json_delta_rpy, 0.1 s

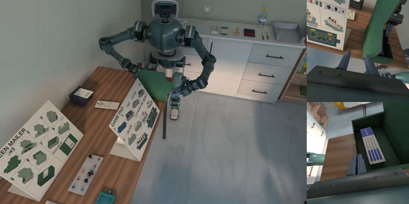R 444 -35 61, -3 77 -64, 100 3 -1, 2. L 614 193 125, 1 -82 -58, -100 -2 1, 42. Base. Camera 1690 354 1048, -71 -20 -68, -26 97 -1

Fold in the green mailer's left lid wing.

{"right": {"grip": 0.00}, "left": {"position": {"x": -10.1, "y": -3.0, "z": 0.0}}}
